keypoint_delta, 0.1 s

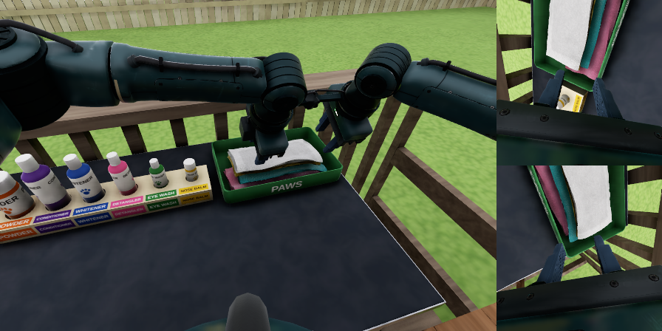R 176 320 451, -11 89 45, -21 -46 86, 45. L 20 321 412, -12 89 44, 22 46 -86, 45. Base. Head 0 42. Camera 485, 0 67 74, 100 0 0

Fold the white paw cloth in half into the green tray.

R505491491505505484503502502 L487490485505506483502501503 B500500500 E499501
